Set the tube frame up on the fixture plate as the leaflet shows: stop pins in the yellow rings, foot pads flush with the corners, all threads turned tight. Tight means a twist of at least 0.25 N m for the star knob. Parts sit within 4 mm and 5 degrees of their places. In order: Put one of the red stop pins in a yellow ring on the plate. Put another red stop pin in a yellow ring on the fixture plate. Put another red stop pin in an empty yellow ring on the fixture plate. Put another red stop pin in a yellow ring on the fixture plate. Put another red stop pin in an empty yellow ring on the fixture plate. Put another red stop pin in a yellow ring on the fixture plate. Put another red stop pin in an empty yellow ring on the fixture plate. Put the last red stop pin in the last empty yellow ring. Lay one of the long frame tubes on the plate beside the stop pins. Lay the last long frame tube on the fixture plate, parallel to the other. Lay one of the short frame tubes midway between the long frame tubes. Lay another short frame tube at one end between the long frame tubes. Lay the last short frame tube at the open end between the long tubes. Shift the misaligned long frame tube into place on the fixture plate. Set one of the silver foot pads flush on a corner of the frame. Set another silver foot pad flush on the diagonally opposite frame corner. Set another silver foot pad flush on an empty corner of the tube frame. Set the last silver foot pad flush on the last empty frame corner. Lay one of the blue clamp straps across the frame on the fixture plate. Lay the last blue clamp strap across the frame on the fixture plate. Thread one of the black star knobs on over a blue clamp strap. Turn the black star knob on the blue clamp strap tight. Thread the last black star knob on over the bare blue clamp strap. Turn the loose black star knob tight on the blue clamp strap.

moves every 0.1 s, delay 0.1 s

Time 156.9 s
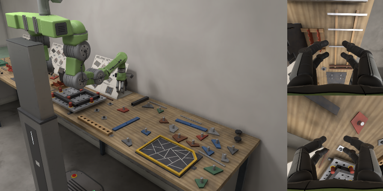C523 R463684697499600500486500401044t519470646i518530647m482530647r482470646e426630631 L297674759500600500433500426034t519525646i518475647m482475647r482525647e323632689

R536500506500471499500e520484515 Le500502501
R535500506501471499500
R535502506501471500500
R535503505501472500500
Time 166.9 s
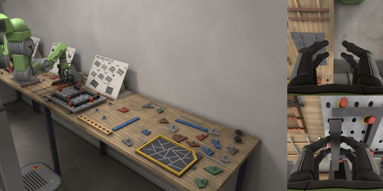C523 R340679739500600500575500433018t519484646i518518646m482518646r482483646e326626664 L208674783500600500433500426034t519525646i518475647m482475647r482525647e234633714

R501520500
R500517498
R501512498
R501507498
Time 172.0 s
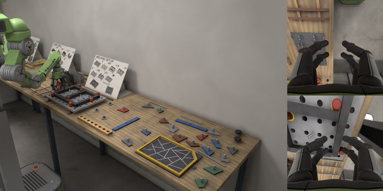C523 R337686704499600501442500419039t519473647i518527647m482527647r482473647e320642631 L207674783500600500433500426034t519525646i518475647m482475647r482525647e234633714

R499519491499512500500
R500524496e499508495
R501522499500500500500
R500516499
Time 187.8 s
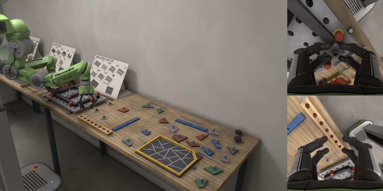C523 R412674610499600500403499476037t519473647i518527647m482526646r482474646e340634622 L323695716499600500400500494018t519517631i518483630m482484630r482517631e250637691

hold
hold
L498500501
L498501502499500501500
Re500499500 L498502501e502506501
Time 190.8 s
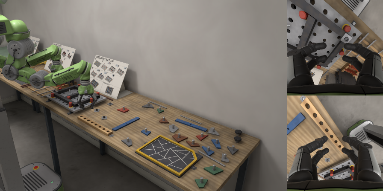C523 R412674610500600500403500476037t519473647i518527647m482526646r482474646e340634622 L339675717498600500402499521040t519528631i518472631m482472631r482528631e268630696

L545499478500515499500
L538500467500515498500
L532500460500515498500
L526500456500514499500
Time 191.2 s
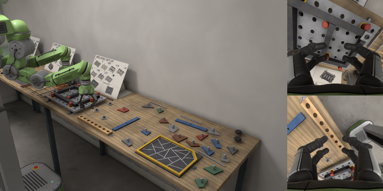C523 R412674610499600500403499476037t519473647i518527647m482526646r482474646e339633622 L357675704499600500409499542040t519528631i518472631m482472631r482528631e283627694

L523500454500514499500
R499499500 L521500454500515499500
L519500455499514499500
L514500464499511499500
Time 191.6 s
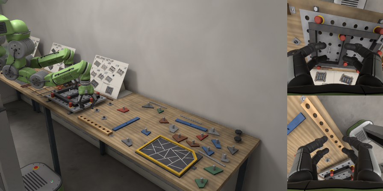C523 R412674610499600500403499476037t519473647i518527647m482526646r482474646e339633622 L367675685499600501421499561040t519528631i518472631m482472631r482528631e292625687

L509500475499508499500
L503499487
L500499496500501499500
hold
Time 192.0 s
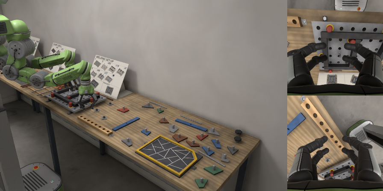C523 R412674610499600500403499476037t519473647i518527647m482526646r482474646e339633622 L370675678499600500425499566040t519528631i518472631m482472631r482528631e294624684

hold
hold
B501496500
B501488500
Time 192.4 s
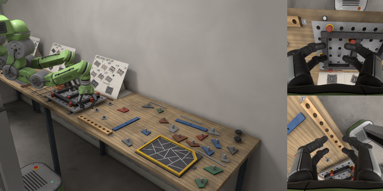C523 R412674610500600500403499476037t519473647i518527647m482526646r482474646e340633621 L370675678500600500425500566040t519528631i518472631m482472631r482528631e295624684

B502479500
B503471500
B504464500
B505457500
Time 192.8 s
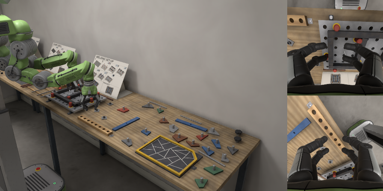C523 R422674603500600500403500476037t519473647i518527647m482526646r482474646e350633615 L380675671500600500425500566040t519528631i518472631m482472631r482528631e304624677

B506452500
B506449500
B506446500
B506445500
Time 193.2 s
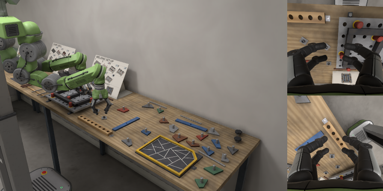C523 R441674591499600500403499476037t519473647i518527647m482526646r482474646e368633603 L399675659500600500425499566040t519528631i518472631m482472631r482528631e323624665

B506445500
B506447500
B506450500
B506455500
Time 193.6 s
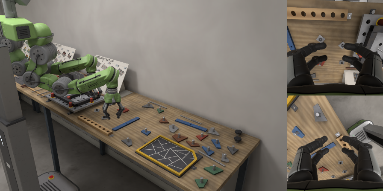C523 R460674578499600500403499476037t519473647i518527647m482526646r482474646e387633590 L418675646499600501425499566040t519528631i518472631m482472631r482528631e342624652

L497499501 B505460500
B504466500
B503474500
B502482500
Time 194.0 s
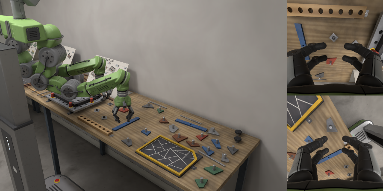C523 R473674570499600500403499476037t519473647i518527647m482526646r482474646e399633582 L431675637499600501425499566040t519528631i518472631m482472631r482528631e354624644

B501490500
hold
hold
hold
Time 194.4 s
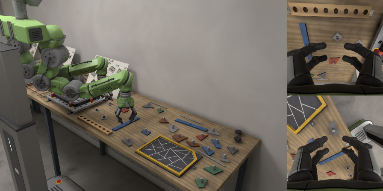C523 R475674568499600500403499476037t519473647i518527647m482526646r482474646e401633580 L432675636500600500425499566040t519528631i518472631m482472631r482528631e356624643

hold
hold
hold
hold
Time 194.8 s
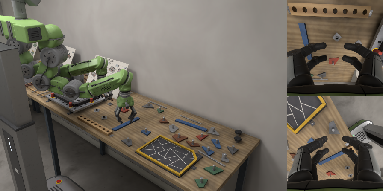C523 R475674568499600500403499476037t519473647i518527647m482526646r482474646e402633580 L433675636499600500425499566040t519528631i518472631m482472631r482528631e357624643

hold
hold
L495510502
L494521503
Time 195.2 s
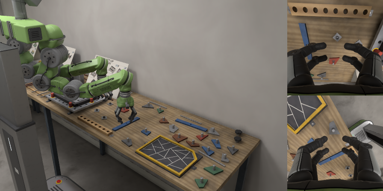C523 R475674568499600500403499476037t519473647i518527647m482526646r482474646e402633580 L432677636500600500425499566040t519528631i518472631m482472631r482528631e356625643

L494530502
L497531501
L497530500
L498524500499500499500
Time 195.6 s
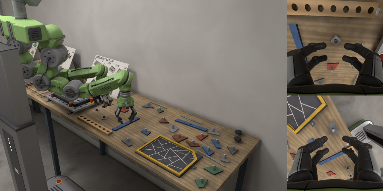C523 R475674568499600500403499476037t519473647i518527647m482526646r482474646e402633580 L431690637499600500425499566040t519528631i518472631m482472631r482528631e354632643

L498519500
L498514500
L499507500
L499503500
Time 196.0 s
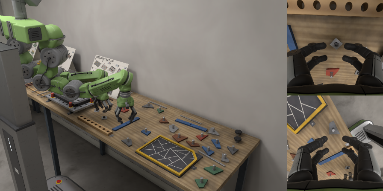C523 R475674568499600500403499476037t519473647i518527647m482526646r482474646e402633580 L431697637500600500425500566040t519528631i518472631m482472631r482528631e354635643

hold
hold
hold
L499501501500511500500t500497499i500502499m500502499r500498499
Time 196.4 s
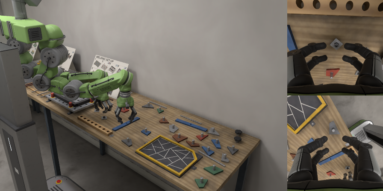C523 R475674568499600500403499476037t519473647i518527647m482526646r482474646e402633580 L431697637500600500425500566040t519528631i518472631m482472631r482528631e354635643

L499503502500523500500t500494499i500505498m500505498r500494498
L500505502500534499500t500498500i500501500m500501500r500499500
L500507503500542499500t500497500i500504499m500504499r500496499
L499507503501545500500t500496499i500507498m500507498r500493498
